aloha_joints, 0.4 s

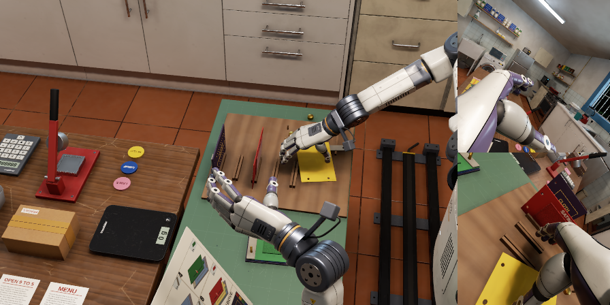R joints 36 96 -65 116 54 -25 30, 449 -450 66, 8 -8 -99, 97 22 6, 96, tips 15 -18 120, 21 111 121, 4 111 123, -12 113 119, -28 110 99. L joints 45 14 -18 131 26 -66 88, 532 29 487, 38 -92 -11, -88 -33 -34, 96, tips 15 12 123, 21 -106 124, 4 -106 125, -13 -107 122, -28 -104 102. Torso joints 688. Base. Camera 378 761 1304, 17 -69 -71, -98 -20 -4
[0.785, 0.249, -0.321, 2.284, 0.448, -1.152, 1.530, 1.00, 0.015, 0.012, 0.123, 0.021, -0.106, 0.124, 0.004, -0.106, 0.125, -0.013, -0.107, 0.122, -0.028, -0.104, 0.102, 0.626, 1.669, -1.127, 2.018, 0.943, -0.444, 0.517, 1.00, 0.015, -0.018, 0.120, 0.021, 0.111, 0.121, 0.004, 0.111, 0.123, -0.012, 0.113, 0.119, -0.028, 0.110, 0.099, 0.688, 0.000, 0.000, 0.000]

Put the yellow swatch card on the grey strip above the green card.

[0.787, 0.249, -0.320, 2.283, 0.449, -1.153, 1.530, 1.00, 0.015, 0.012, 0.123, 0.021, -0.106, 0.124, 0.004, -0.106, 0.125, -0.013, -0.107, 0.122, -0.028, -0.104, 0.102, 0.614, 1.772, -1.197, 1.942, 1.114, -0.284, 0.266, 1.00, 0.015, -0.018, 0.121, 0.021, 0.112, 0.121, 0.004, 0.112, 0.123, -0.013, 0.113, 0.118, -0.028, 0.109, 0.099, 0.688, 0.000, 0.000, 0.000]
